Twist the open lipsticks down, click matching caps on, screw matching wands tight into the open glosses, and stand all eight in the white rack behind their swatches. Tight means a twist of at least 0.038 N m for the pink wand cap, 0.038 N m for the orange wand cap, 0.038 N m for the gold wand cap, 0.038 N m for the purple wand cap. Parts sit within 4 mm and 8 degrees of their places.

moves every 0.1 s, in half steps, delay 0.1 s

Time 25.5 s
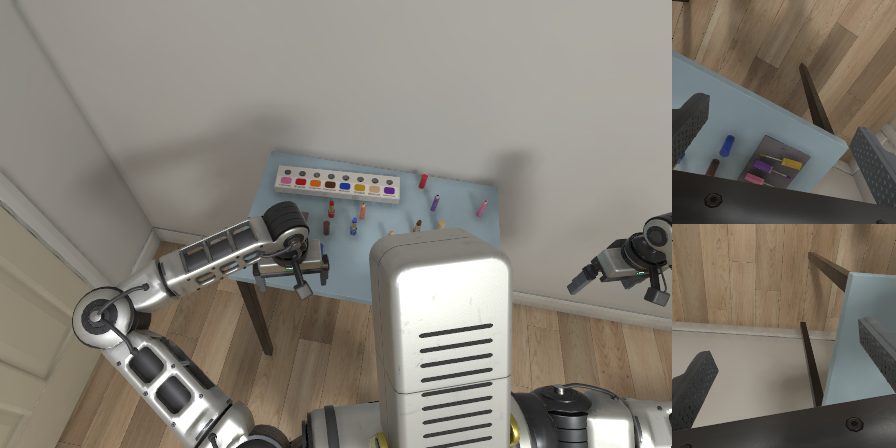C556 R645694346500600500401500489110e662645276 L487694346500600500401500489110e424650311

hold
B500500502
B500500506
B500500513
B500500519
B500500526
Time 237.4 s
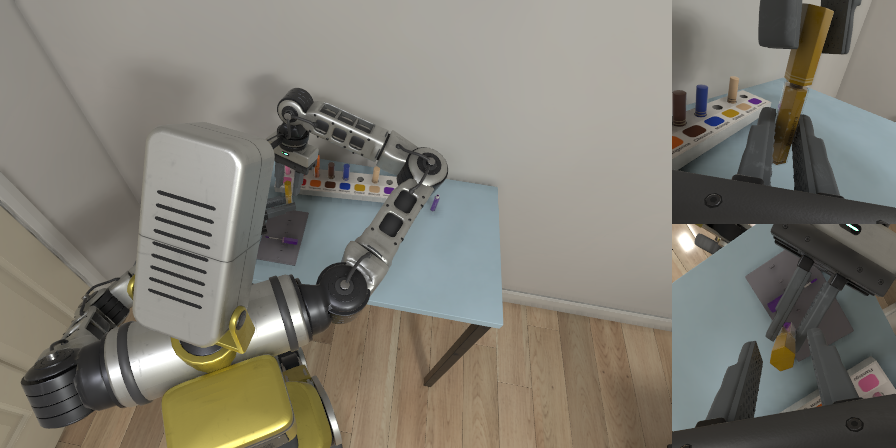C556 R480698409491598482410499543036e550659391 L483712411594500533533500406015e382719339

R501500502526426495500
R500500500515442499500
R500500500506464500475
R500500500503484501500
hold
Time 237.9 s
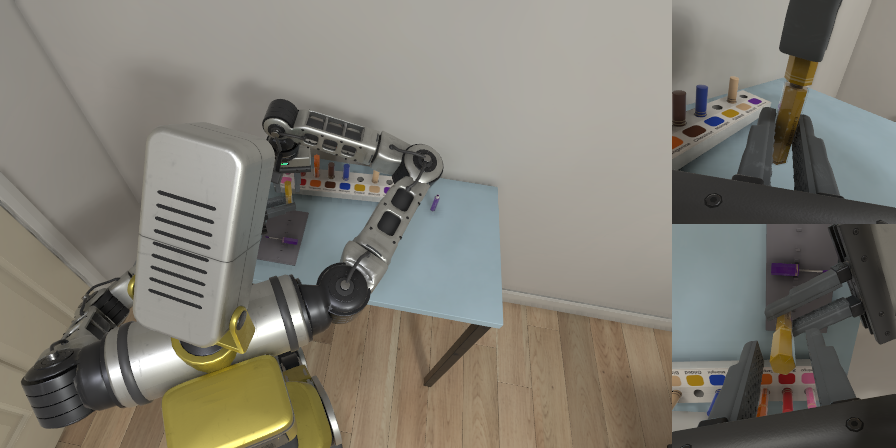C556 R480698410500600500401500488019e548658392 L483712411594500533533500406015e382719339

hold
R500500500500508500500
R500500500500544500500e499488498
R500502500500584500500
R500502500500602500500
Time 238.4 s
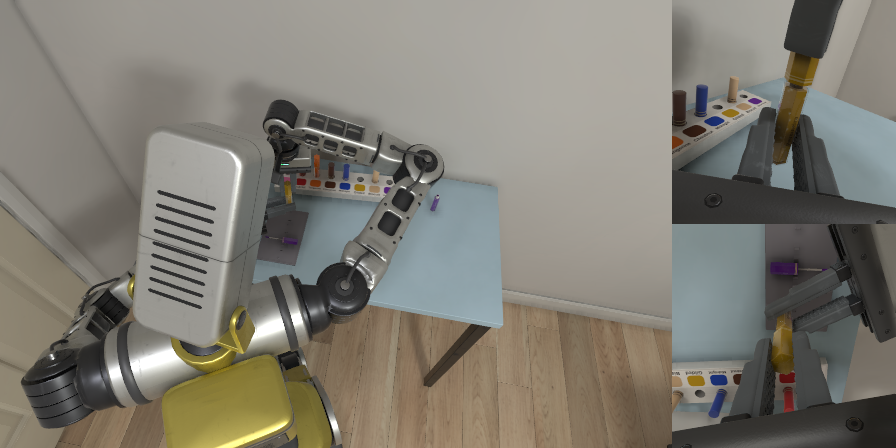C556 R480698410500600500400500499015e548658392 L483712411594500533533500406015e382719339

R500500500500606500500
R500500500500606500500
R500500500500606500500
R500502500500606500500e501490497
R500502500500606500500
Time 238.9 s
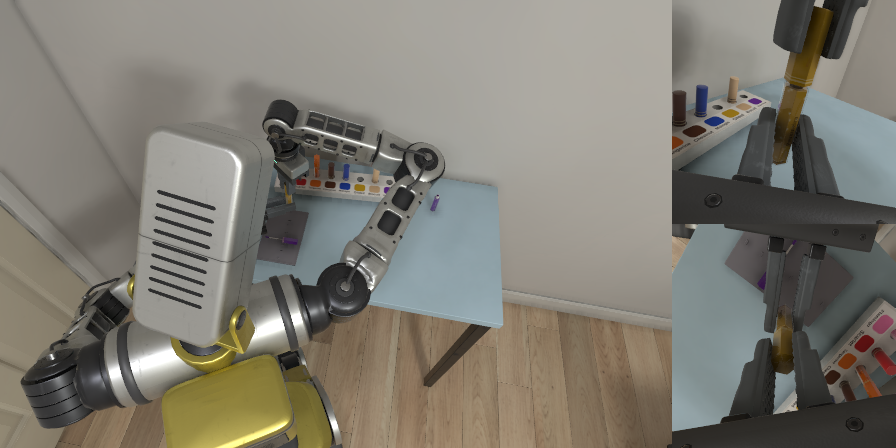C556 R480698409500600500442500581015e549657392 L483712410594500533533500406015e383719339

R500500500500606500500
R500500500500608500500 L500500500
R500500500500608500500
R500502500500606500500e501490497
R500502500500606500500
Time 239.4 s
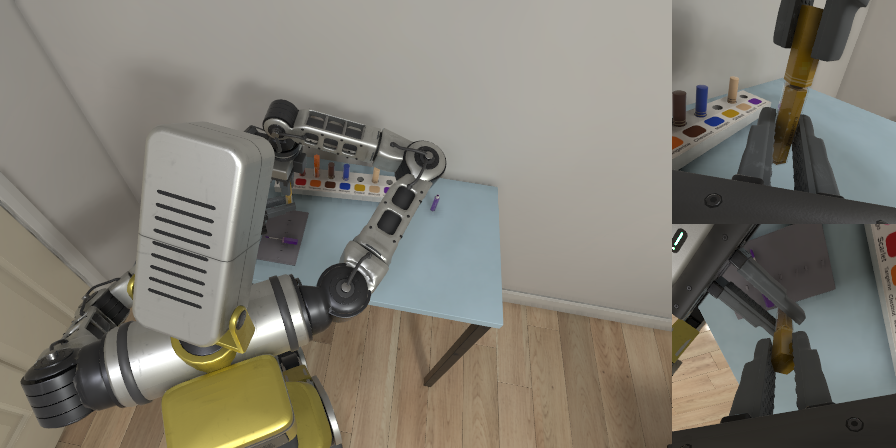C556 R480698409500600500536500593015e549655391 L483712410594500533533500406015e383719339

R500500500502606499500
R500500500502606499500
R500500500500606500500e501492497
R500500500500606500500
R500500500500606500500
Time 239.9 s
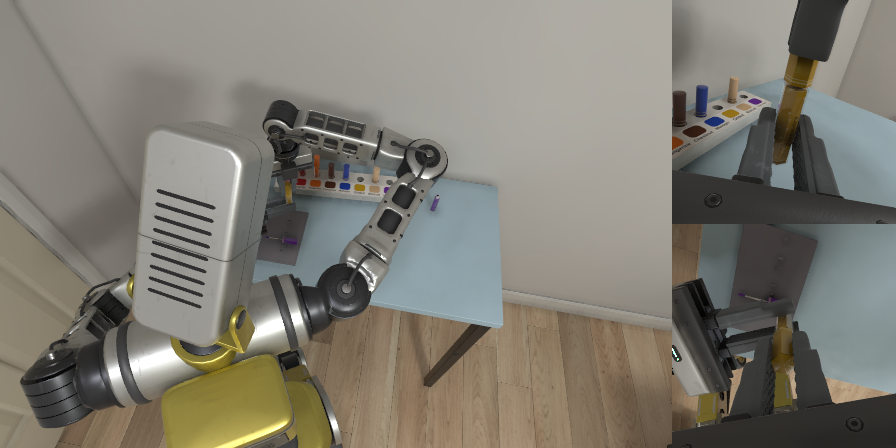C556 R480698409500600500597500523015e549653391 L483712410594500533533500406015e383719339

R500500500500606500500e501488496
R500500500500608500500
R500500500500608500500
R500500500500606500500 L500500500
R500502500500606500500
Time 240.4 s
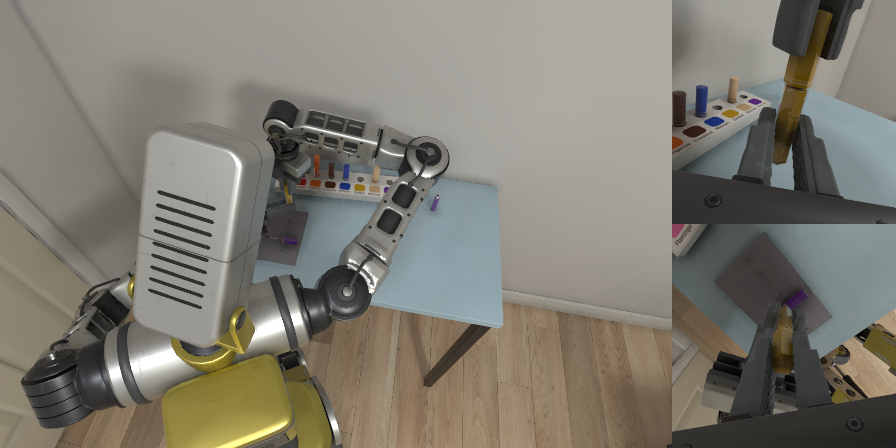C556 R480698409499600500573500432015e549651390 L483712410594500533533500406015e383719339

R500500500500600500500
R500500500500564500500
hold
hold
hold
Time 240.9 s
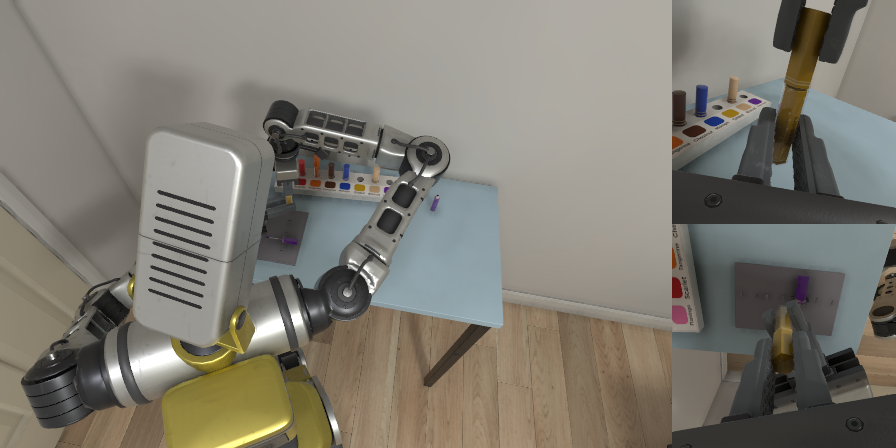C556 R480698409499600500515500401015e549650390 L483712410594500533533500406015e383719339

R500500500502500499511
hold
hold
hold
R500500500500476500500e497492499
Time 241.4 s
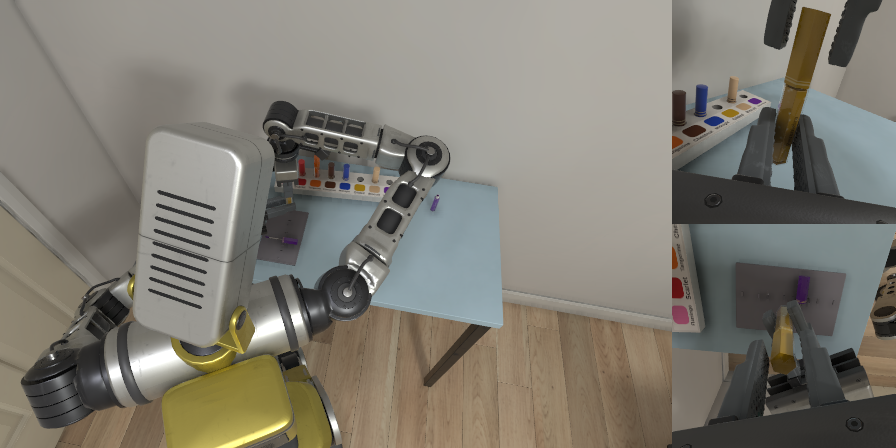C556 R480698409500600501515501401026e549650390 L483712410594500533533500406015e382719339

R500500500500432500500
R500500500500400500500
R501502502499390498500
R501500502500388500500
R500500500500388500500
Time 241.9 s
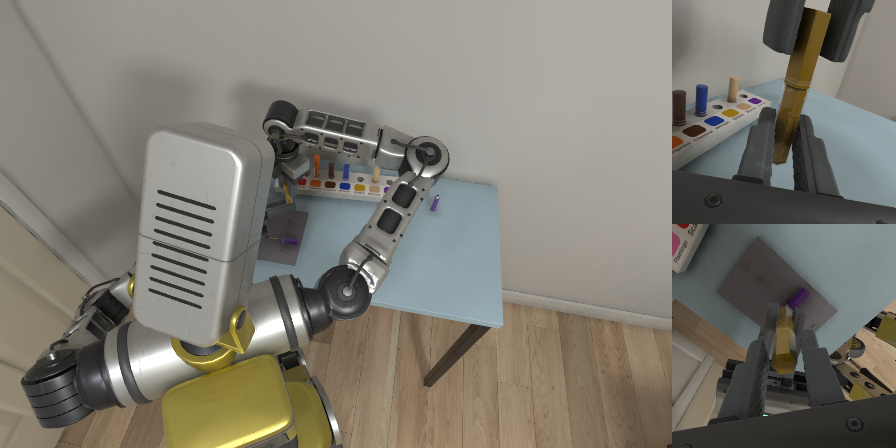C556 R480698410500600500577500436026e549651390 L483712410594500533533500406015e383719339

R500500500500388500500e500500500
R498500501500388500500
R500498500502388499500
R502500499502388499500
R500500500500388500500
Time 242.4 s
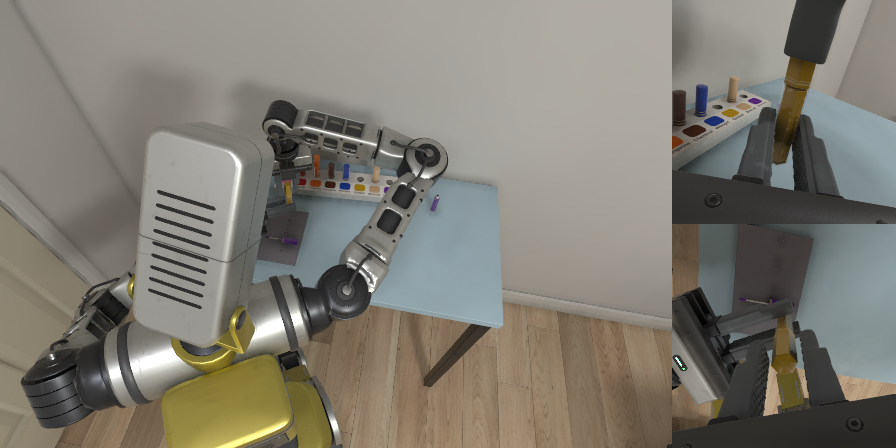C556 R480698410500600501594500533026e549653391 L483712410594500533533500406015e382719339

R500502500500388500500
R500500500500390500500e500502500
R500500500500390500500
R498500501500388500500
R500500500500388500500
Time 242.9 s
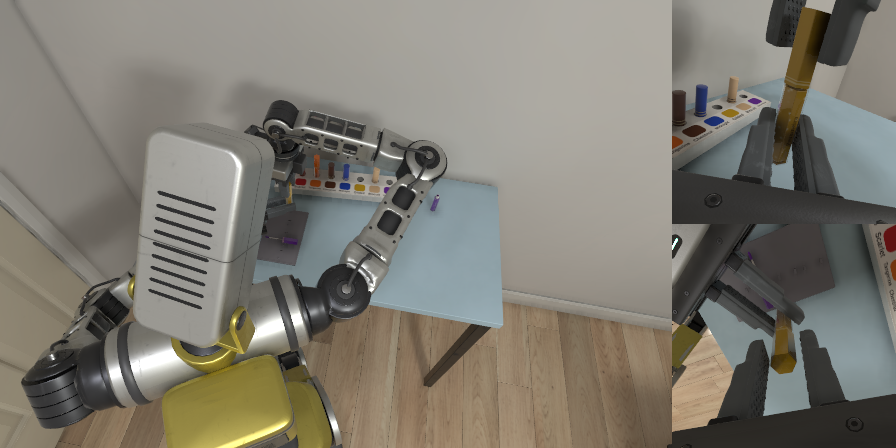C556 R480698410500600500521500598026e549654391 L483712410594500533533500406015e382719339

R500500500500388500500
R500500500500388500500e500500500
R500500500500388500500
R500500500500388500500
R500500500500408500500
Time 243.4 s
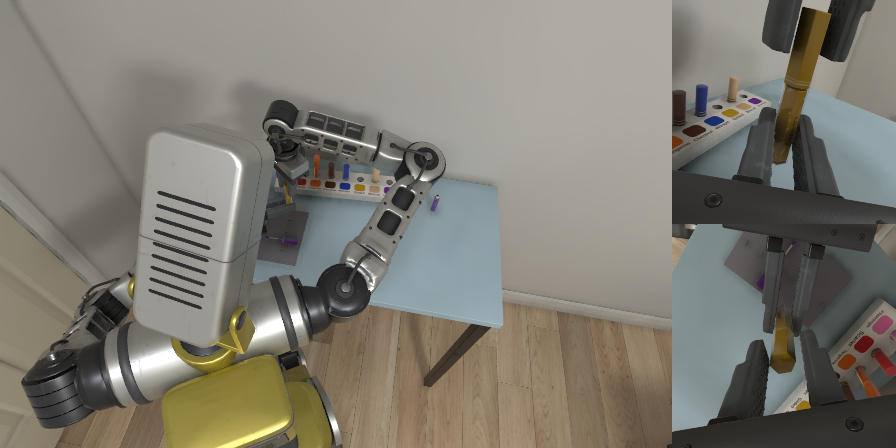C556 R480698410500600500427500568026e549656392 L483712410594500533533500406015e382719339

R500500500500444500500
R500500500500474500485
hold
hold
hold
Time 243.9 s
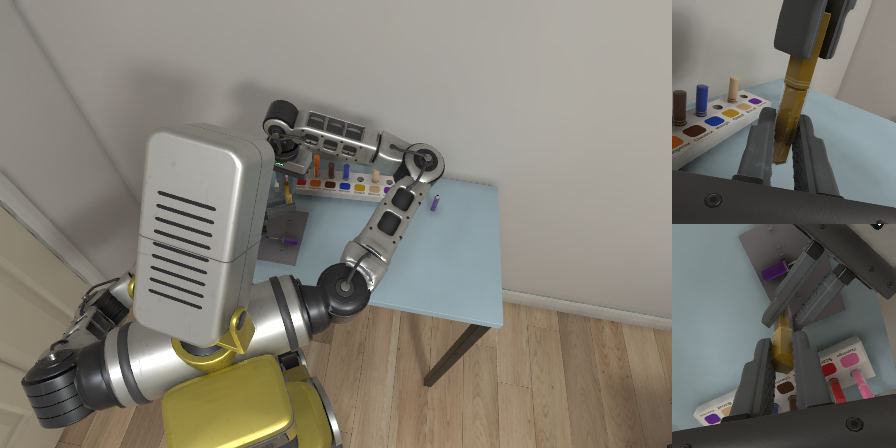C556 R480698410500600500407500537015e548658392 L483712410594500533533500406015e382719339

R500500500500522500500
R500500500500564500500
R500500500500594500500
R500500500500602500500e501488497
R500500500500602500500
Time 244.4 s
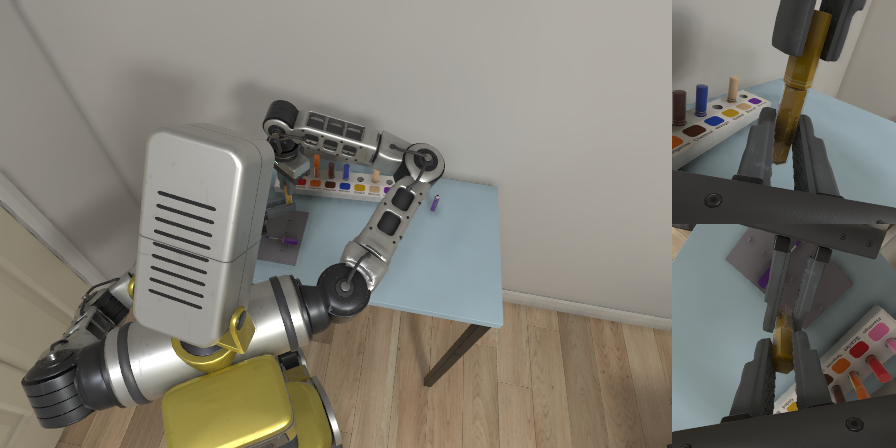C556 R480698410500600500428500570015e548657392 L483712410594500533533500406015e382719339

R500500500500604500500
R500500500500604500500
R500500500500604500500
R500500500500602500500e501490497
R500500500500602500500
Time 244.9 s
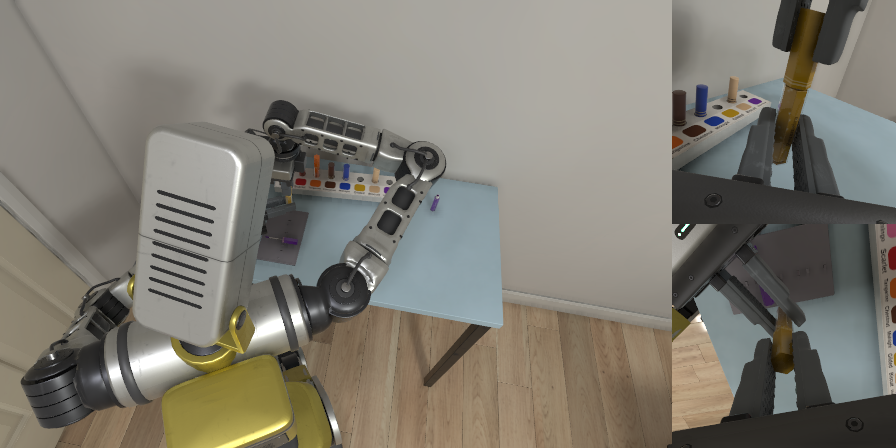C556 R480698410500600500525500597015e549656391 L483712410594500533533500406015e383719339

R500500500500604500500
R498500501500604500500
R498500501502604499500
R498500501502604499500e501490497
R500500500501604502500
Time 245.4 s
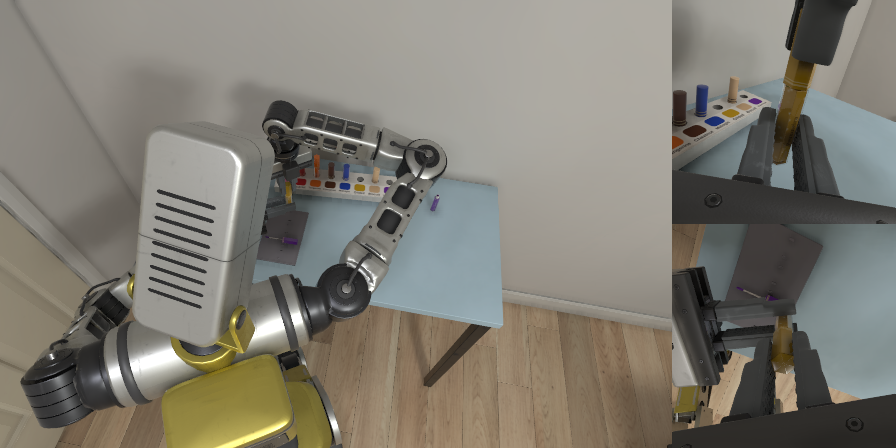C556 R480699409500600500593500536015e549654391 L483712411594500533533500406015e383719339

R501500502501604502500
R501500502500604500500
R500500500500604500500e499486496
R500500500502580499500
R500500500502540499500
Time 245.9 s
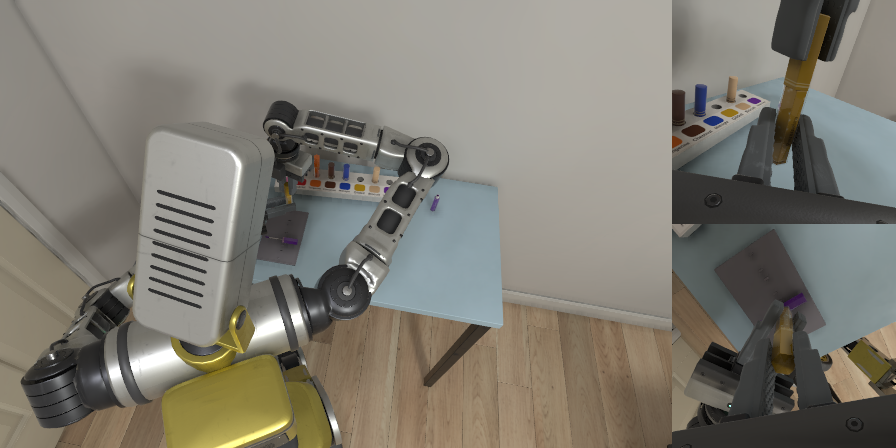C556 R480699410500600500585500447016e549652390 L483712410595500532532500405015e383719339

R498500501500512500500
hold
hold
L501500502500498500525
hold
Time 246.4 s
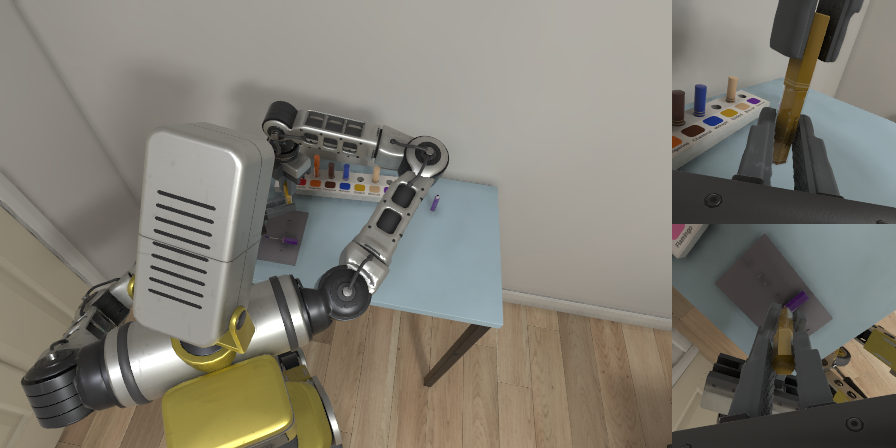C556 R480699410500600500579500439016e549651390 L483712410595500532532500405015e383719339

hold
hold
R502488499500500500490
R502466499
R509440508500508500500
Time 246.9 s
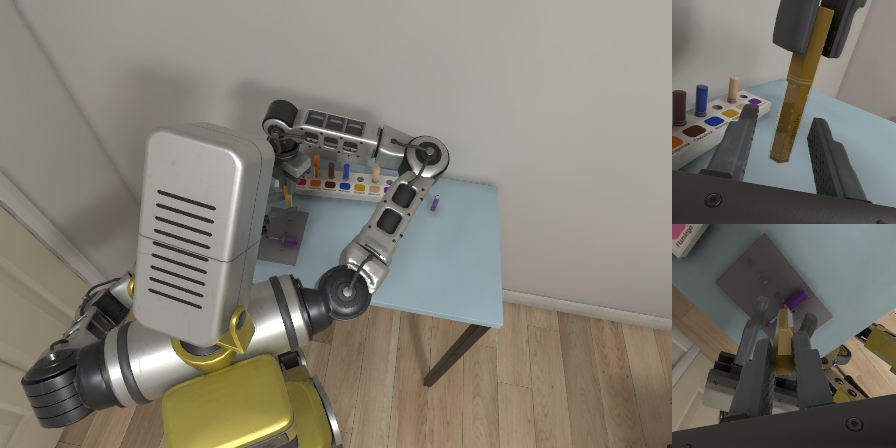C556 R480697410500600500579500438016e549651390 L483712411594500533533499406040e383719339

R522422522500524500500
R547444545500534500500
R574500568500536500500
R591546583499536498500
R595564586499536498500
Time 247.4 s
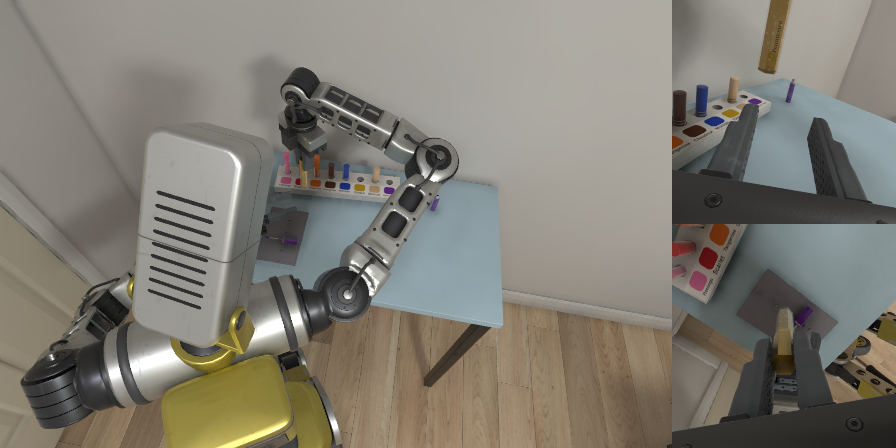C556 R492688421499600500561500421016e552649387 L483712410594500533533500406040e383719339

R592566585501534497500
R590566584502534499500e516524492
R590566584502534499500e508518497
R592566585502534499500e497514505
R583568577501532497500e491520510
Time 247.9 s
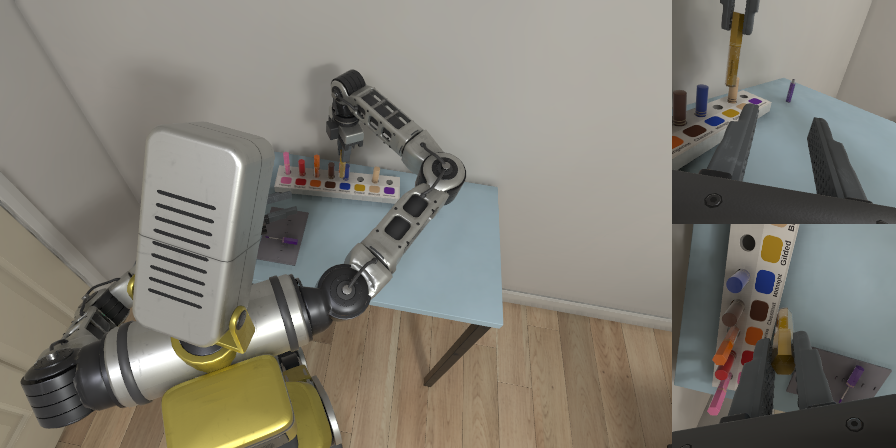C556 R516705443500600499533500406016e558656385 L483712411594500533533500406040e383719339

R565570562501528497500e484522516
R541564541502522499500
R520548521502516499500
R504530507502508499500
R499516503
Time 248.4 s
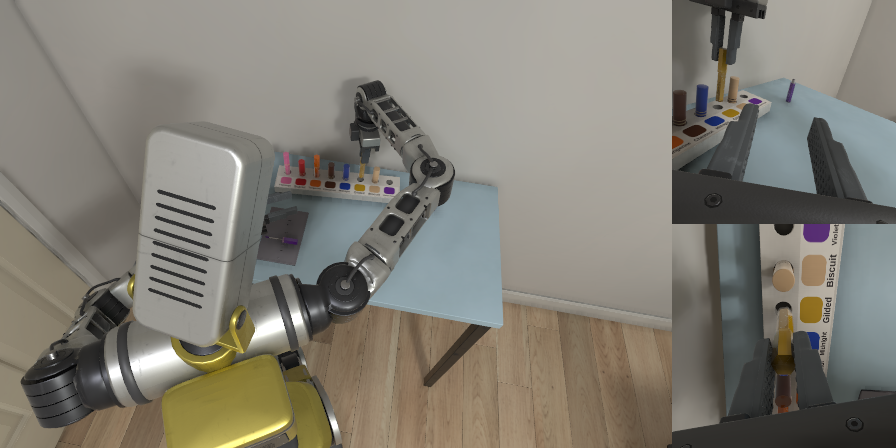C556 R529720455501600500512499401016e555661388 L483712411594500533533500406040e383719339

hold
R500502500500500500500
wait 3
R498504501
R498508501
R500510500
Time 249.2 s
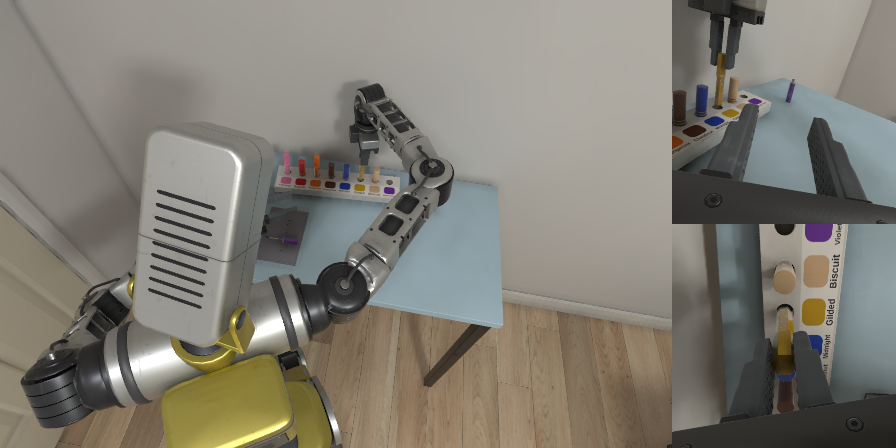C556 R529722455501600500512500401016e555662388 L483712411594500533533500406040e383719339

R500510500
R500512500
R500512500
R500512500
R499512498
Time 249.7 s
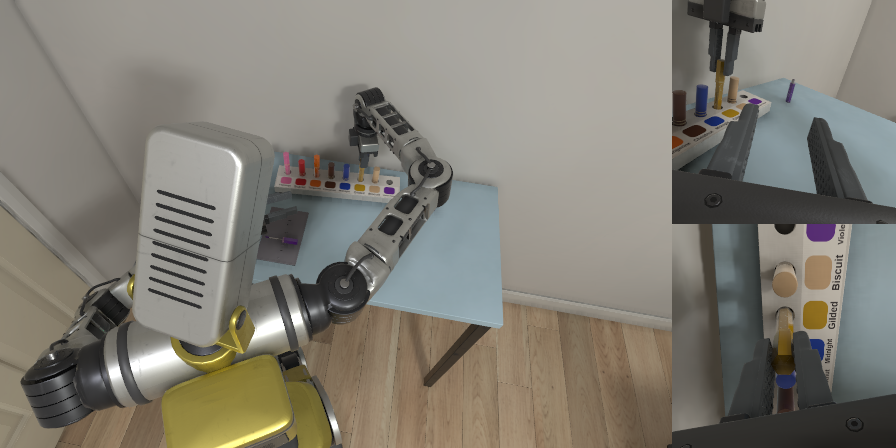C556 R529725455501600500512500401016e555663388 L483712411594500533533499406040e383719339

R499512498
R500510500
R501508502
hold
R500502500
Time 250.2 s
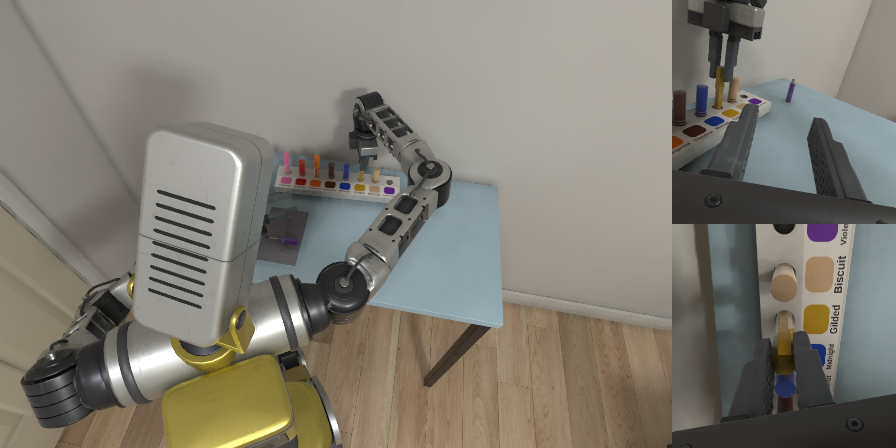C556 R529728455501600500512500401016e555664388 L483712411594500533533500406040e383719339

hold
hold
R500500500500500500514
hold
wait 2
R500494500
